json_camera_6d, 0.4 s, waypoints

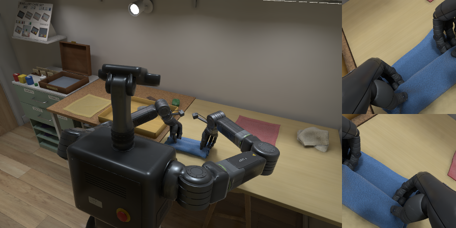R 165 172 1254, -31 90 31, 26 -23 94, 9, tips 16 33 125, 21 57 126, 4 57 126, -13 52 122, -29 54 110. L 32 143 1301, 3 99 17, -54 16 -83, 12, tips 16 -32 125, 21 -59 126, 4 -59 126, -13 -54 122, -28 -55 110. Base. Camera 1602, -1 -84 -54
{"right": {"position": [0.165, 0.172, 1.254], "rotation": [-0.916, -0.366, 0.164, 0.260, -0.229, 0.938], "gripper": 0.009, "thumb": [0.016, 0.033, 0.125], "index": [0.021, 0.057, 0.126], "middle": [0.004, 0.057, 0.126], "ring": [-0.013, 0.052, 0.122], "little": [-0.029, 0.054, 0.110]}, "left": {"position": [0.032, 0.143, 1.301], "rotation": [0.840, 0.062, -0.539, -0.541, 0.160, -0.825], "gripper": 0.012, "thumb": [0.016, -0.032, 0.125], "index": [0.021, -0.059, 0.126], "middle": [0.004, -0.059, 0.126], "ring": [-0.013, -0.054, 0.122], "little": [-0.028, -0.055, 0.110]}, "base": [0.000, 0.000, 0.000]}

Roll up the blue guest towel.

{"right": {"position": [0.166, 0.171, 1.256], "rotation": [-0.927, -0.349, 0.139, 0.275, -0.380, 0.883], "gripper": 0.054, "thumb": [0.015, 0.011, 0.124], "index": [0.021, 0.079, 0.125], "middle": [0.004, 0.079, 0.125], "ring": [-0.012, 0.077, 0.122], "little": [-0.028, 0.082, 0.110]}, "left": {"position": [0.035, 0.143, 1.302], "rotation": [0.826, 0.078, -0.559, -0.553, 0.309, -0.774], "gripper": 0.051, "thumb": [0.015, -0.014, 0.124], "index": [0.021, -0.079, 0.125], "middle": [0.004, -0.079, 0.125], "ring": [-0.012, -0.080, 0.121], "little": [-0.028, -0.079, 0.110]}, "base": [0.000, 0.000, 0.000]}
